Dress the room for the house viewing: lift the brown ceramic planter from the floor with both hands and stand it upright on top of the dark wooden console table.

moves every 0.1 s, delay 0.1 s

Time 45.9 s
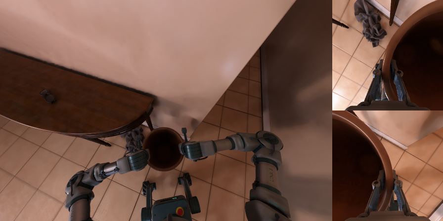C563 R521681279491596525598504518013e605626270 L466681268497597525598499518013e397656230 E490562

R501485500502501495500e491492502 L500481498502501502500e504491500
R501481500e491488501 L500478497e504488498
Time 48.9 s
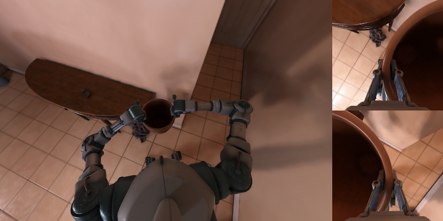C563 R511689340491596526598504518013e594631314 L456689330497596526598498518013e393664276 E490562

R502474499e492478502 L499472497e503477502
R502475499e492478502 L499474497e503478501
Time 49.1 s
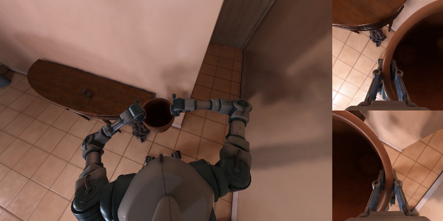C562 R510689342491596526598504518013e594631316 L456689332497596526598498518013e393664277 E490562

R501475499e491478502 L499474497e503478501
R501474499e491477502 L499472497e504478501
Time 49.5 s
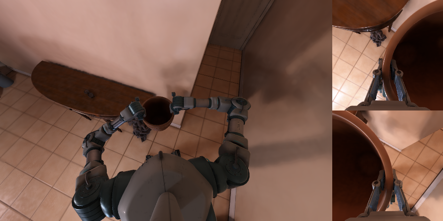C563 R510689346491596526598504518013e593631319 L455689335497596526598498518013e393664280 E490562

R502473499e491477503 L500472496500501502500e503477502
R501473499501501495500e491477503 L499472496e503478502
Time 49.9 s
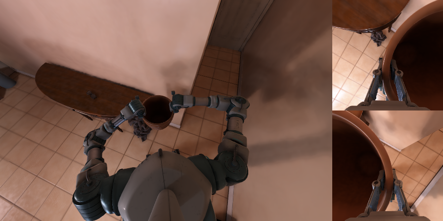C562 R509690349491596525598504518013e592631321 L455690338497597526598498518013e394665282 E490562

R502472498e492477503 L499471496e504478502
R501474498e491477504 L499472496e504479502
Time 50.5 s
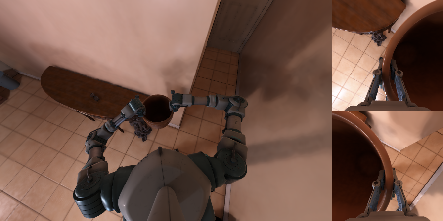C562 R509691352491596526598504518013e592633322 L454691341497596526598498518013e395667283 E490562

Re492497504 Le503497502
hold
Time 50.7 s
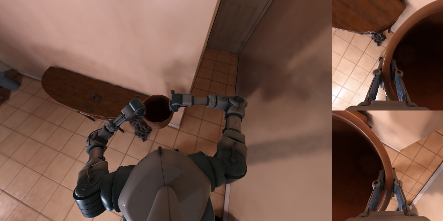C562 R509692352492596525598504518013e591634323 L454692341497597526598498518013e395668282 E490562

R502493499
hold
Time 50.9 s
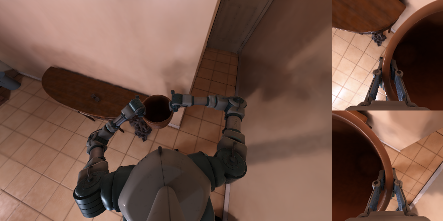C562 R509692352491596525598504518013e592634322 L454692341497597526598498518013e395668282 E490562

hold
hold
B500502499
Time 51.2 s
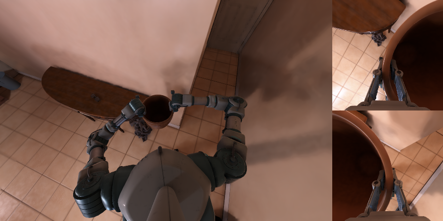C562 R509692352491596525598504518013e592634322 L454692341497597526598498518013e396668282 E490562

B501507497
B501513495
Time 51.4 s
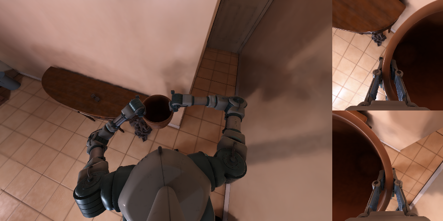C562 R509692352491596525598504518013e591634322 L454692341497597526598498518013e395668282 E490562

R498493498501502495500 B502519493
B502526490
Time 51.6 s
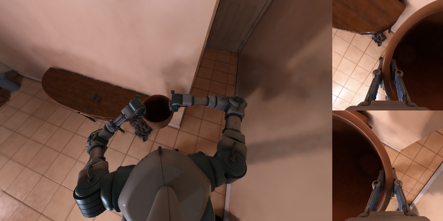C563 R508692352491596525598504518013e589634322 L453692341497597526598499518013e393668282 E490562

B503532487
B504538484
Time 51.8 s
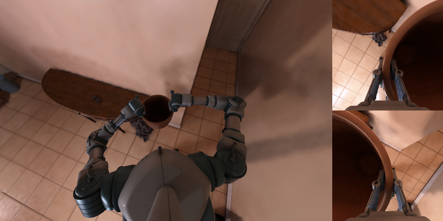C563 R507692351491596525598504518013e588634322 L452692341497597525598499518013e392668281 E490562

B505543482
B505547480
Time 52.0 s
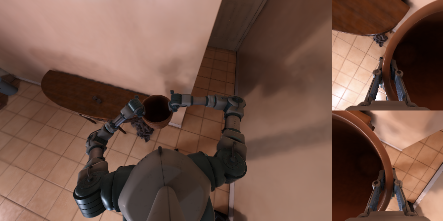C562 R506692352491596525598504518013e588634323 L452692341497597526598498518013e392668281 E490562

B505552479
R502493499 B506556477
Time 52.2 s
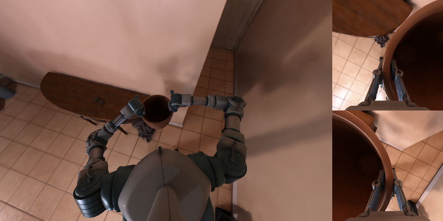C563 R507692352491596525598504518013e589634323 L452692341497597526598498518013e393668281 E490562

B507560475
B508564473
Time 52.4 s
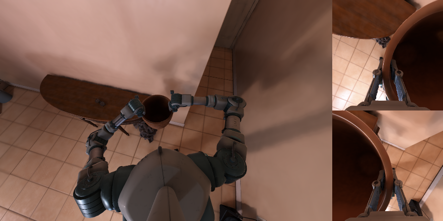C562 R507692352491596525598504518013e589634323 L453692341497597526598498518013e393668281 E490562

B508567472
B508570472
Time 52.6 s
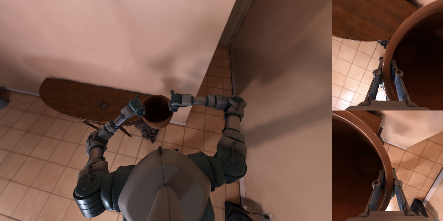C562 R507692352491596525598504518013e589634323 L453692341497597526598498518013e393668282 E490562

B508571471
B508572470
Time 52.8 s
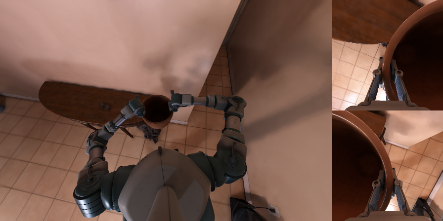C563 R507692352491596525598504518013e589634322 L453692341497597526598498518013e393668281 E490562

B508573470
B508573470
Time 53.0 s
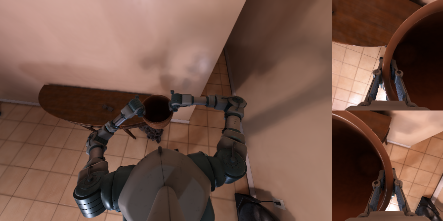C562 R508692352492596525598504518013e590634323 L453692341497597526598498518013e394668282 E490562

B509572470
B509572470
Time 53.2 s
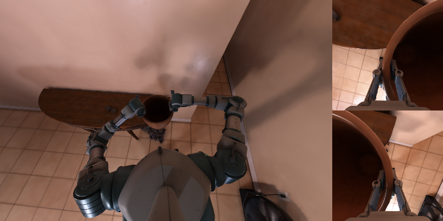C562 R508692352492596525598504518013e591634323 L454692341497597526598498518013e395668282 E490562

B508569471
B507567472
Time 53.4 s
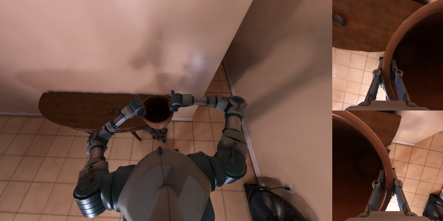C562 R508692352491596525598504518013e591634323 L454692341497597526598498518013e395668282 E490562

B507565473
B507563475
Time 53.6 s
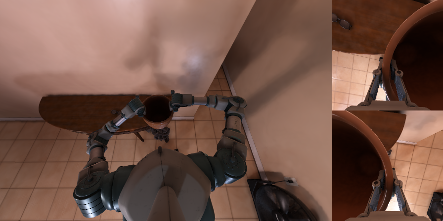C562 R509692352492596525598504518013e592634322 L455692341497597526598498518013e396668282 E490562

B507558477
B506554478
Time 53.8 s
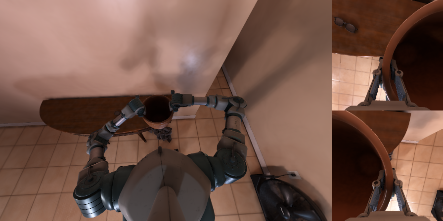C562 R509692352492596525598504518013e590634322 L455692341497597526598498518013e393668283 E490562

B505549479
B505544481
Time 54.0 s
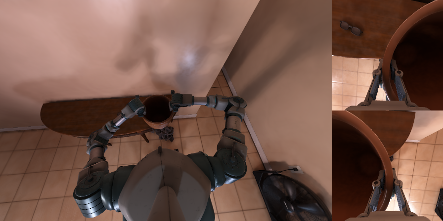C562 R509692352492596525598504518013e593634323 L455692341497597526598498518013e397668282 E490562

B504538484
B503533487
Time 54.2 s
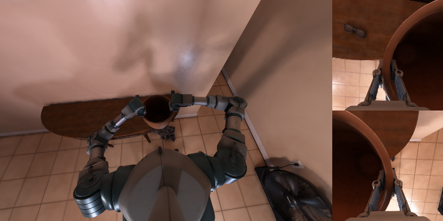C562 R510692352492596525598504518013e594634323 L455692341497597526598498518013e398668283 E490562

B503528489
B502521491
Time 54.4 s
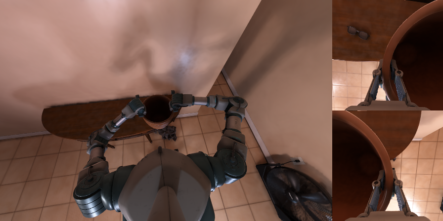C562 R510692352492596525598504518013e594634322 L455692341497597526598498518013e398668283 E490562

B501515494
B501508497
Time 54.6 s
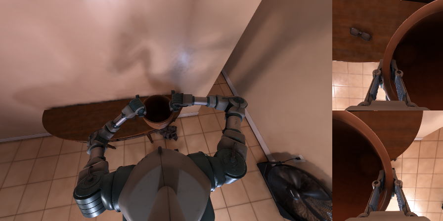C562 R510692352492596525598504518013e594634322 L456692341497597526598498518013e398668283 E490562

hold
hold
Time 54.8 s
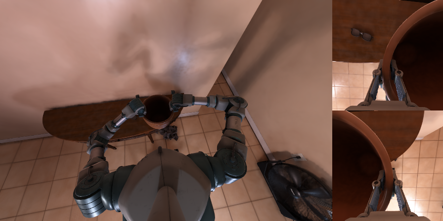C562 R510692352492596525598504518013e594634323 L456692341497597526598498518013e398668283 E490562

R500495506500500500500 L500493506500500500500e495492504
R496495515 L496493514e492485508
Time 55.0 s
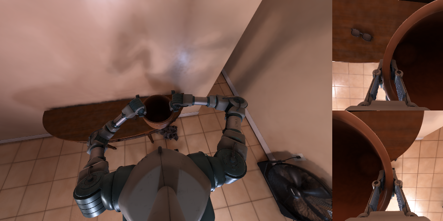C562 R510692352492596525598504518013e594634322 L456692341497597526598498518013e398668283 E490562

R490494525502500500500 L490493525502500500500e495484510
R487494532 L487494532e500487511
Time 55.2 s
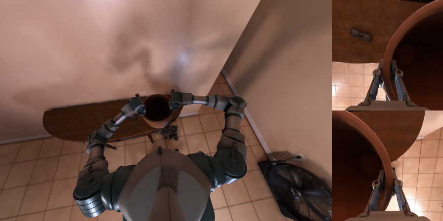C562 R508693356491597523598505518013e590634323 L453692345497597524598498518013e394665285 E490562

R485496538 L485496538e506488514
R485498540 L485498540e509489515
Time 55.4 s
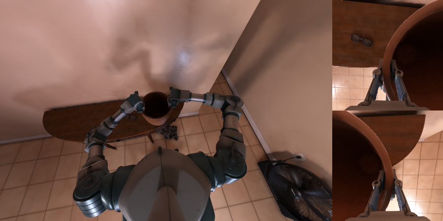C562 R505693363491597524598505518013e586634325 L451693352497597525598498518013e394663286 E490562

R488502535 L488501535e510491513
R491505525 L492505525e509495510
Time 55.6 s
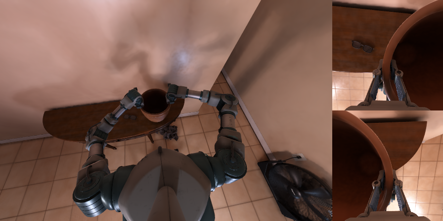C563 R502695372491597524598505519013e581634327 L448695361497597525598498518013e397661289 E490562

R495505513 L496505512e506498506
R498503503 L499502503e504500502
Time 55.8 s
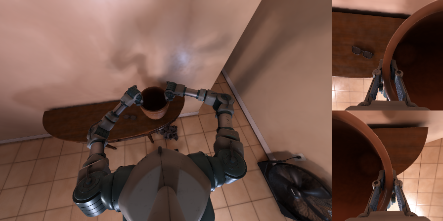C563 R501698378491597524598505519013e577636327 L446698367497597525598498518013e399660290 E490562

R500498498502501499500 L501497498e503500501
Le502498502
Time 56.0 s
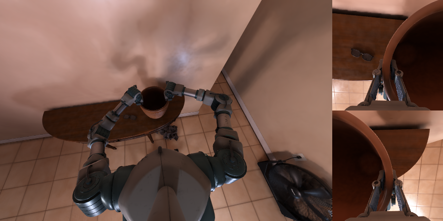C563 R500700380491596525598505519013e576637327 L446700369497597526598498518013e400661290 E490562

L501492497
hold
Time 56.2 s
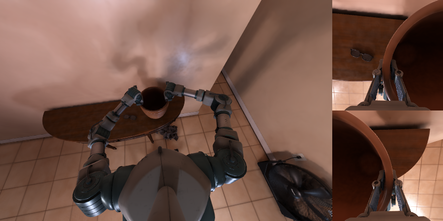C563 R500701380491596525598505519013e575637328 L446701369497597526598498518013e400661290 E490562

hold
R500495497 L501494497
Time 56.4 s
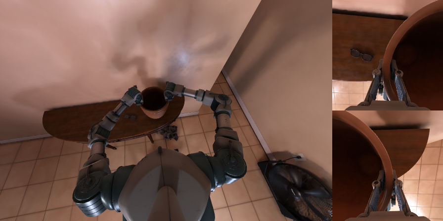C563 R500701380491596525598504518013e575637328 L446701369497597526598498518013e399661290 E490562

R500497497 L501496496
R500499497 L502498496
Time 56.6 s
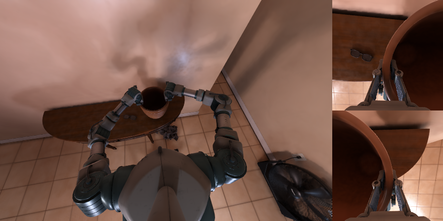C563 R500701380491596525598504518013e575637328 L446701369497596526598498518013e400661290 E490562

R500498497 L502498497
R500498497 L501498497
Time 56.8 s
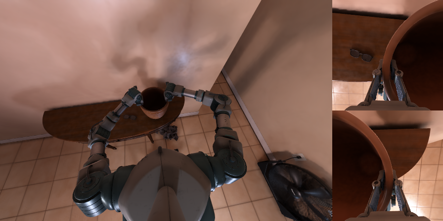C563 R500702380491596525598505519013e575638328 L446702369497596526598498518013e400661290 E490562

R500500497 L502499496
R500502497 L502501497
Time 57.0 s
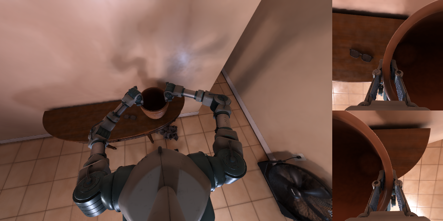C562 R500703380491596525598504518013e575638328 L446703370497596526598498518013e400662290 E490562

R501495498500500500500 L501493498
R501495499
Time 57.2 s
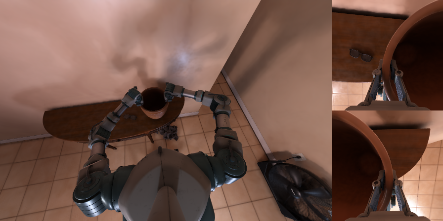C562 R500703381492596526598504519013e574638329 L446703370498596527598497518013e400662291 E490562

hold
hold
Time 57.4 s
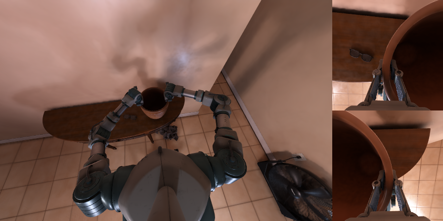C562 R500702380491596525598504519013e575638328 L446703370497597526598498518013e400662290 E490562

hold
hold
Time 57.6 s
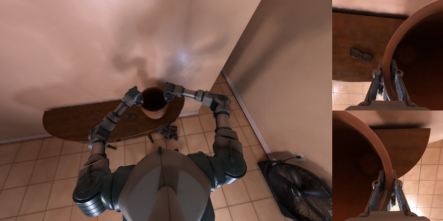C562 R500703380491596525598504519013e575638328 L446703370497596526598498518013e400662291 E490562

R500497498501501500500 L501495498
R500501498501501500537 L502502498501501500537
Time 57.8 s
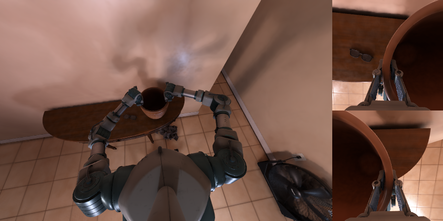C562 R500703380491596525598504519013e575638328 L446703370497596526598498518013e400662290 E490562

hold
hold
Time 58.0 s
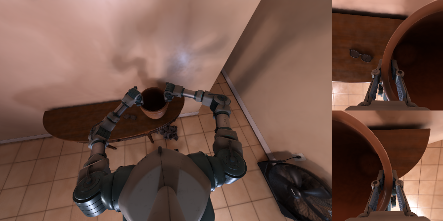C562 R499703381491596526598504518023e574638329 L446703371498596527598497518023e400662291 E490562

R501501499
hold
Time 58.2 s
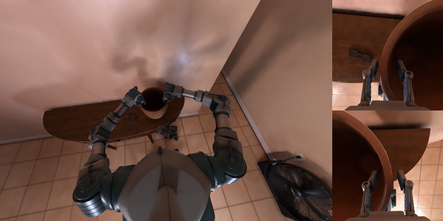C562 R499703381491596526598504518050e574638329 L446703371498596527598497517051e400662291 E490562

hold
R500496498500500500540 L499497498500499500540
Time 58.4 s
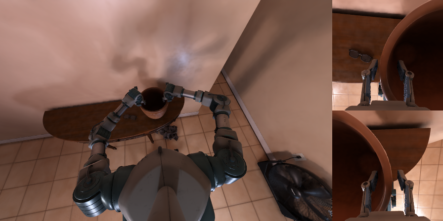C562 R499704381491596526598504518050e574638329 L446704371497596527598498517051e400662291 E490562

R501488499500500500540 L499488499500499500540
R501478499500500500540 L500478499500500500540
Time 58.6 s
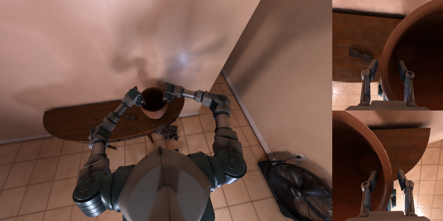C562 R499703381491596526598504518056e574638329 L446703370497596527598498518057e400662291 E490562

R502467499500500500533 L500467498500500500532
R503460497 L499460495
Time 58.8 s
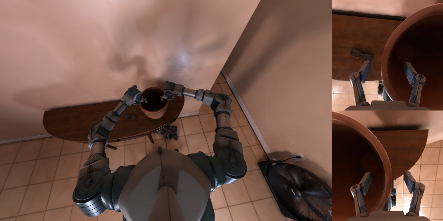C562 R499698381491596526598504518090e575636329 L446698370497596527598498518092e399661292 E490562

R508461484 L499461483
R514468471 L499467469
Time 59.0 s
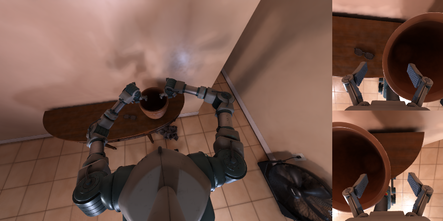C562 R500689380491596526598504518096e576633330 L445689369497596527598498518096e398658293 E490562

R518482460 L498481457e477495487
R521495453 L498494449e471494482
